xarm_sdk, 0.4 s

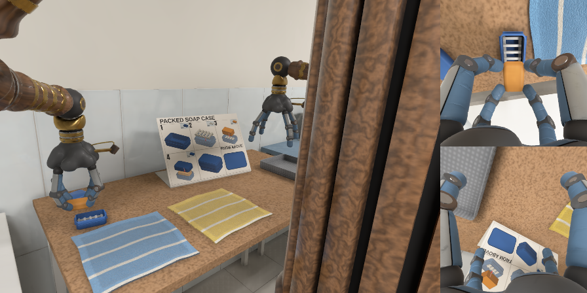R 631 -243 1031, 0 0 -100, 0 100 0, 195, tips 0 -110 179, 109 0 179, 0 109 179, -109 0 179. L 508 497 909, 0 0 -100, -61 -80 0, 55, tips 0 38 178, 37 -1 178, 1 -37 178, -38 1 178. Base. Camera -315 385 1292, 89 -36 -27, -36 -93 4
right.set_servo_cartesian([631.5, -243.0, 1031.3, -180.0, -0.1, 180.0])
right.set_gripper_position(850)
right.move_thumb(0.0, -109.6, 178.9)
right.move_index(109.4, 0.0, 179.0)
right.move_middle(0.0, 109.4, 179.0)
right.move_ring(-109.4, 0.0, 179.0)
left.set_servo_cartesian([508.4, 496.5, 908.6, -179.9, 0.2, -37.3])
left.set_gripper_position(241)
left.move_thumb(0.0, 38.2, 178.1)
left.move_index(37.4, -0.9, 178.2)
left.move_middle(1.3, -36.7, 177.6)
left.move_ring(-37.8, 1.3, 177.6)
base.move(0.0, 0.0, 0.0)

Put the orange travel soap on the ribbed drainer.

right.set_servo_cartesian([631.1, -242.8, 1031.6, -180.0, -0.1, 180.0])
left.set_servo_cartesian([511.7, 476.3, 898.2, -179.9, 0.2, -37.3])
left.set_gripper_position(175)
left.move_thumb(0.0, 30.3, 175.3)
left.move_index(24.4, 7.0, 173.2)
left.move_middle(-3.7, -25.6, 173.6)
left.move_ring(-26.8, -4.6, 173.5)
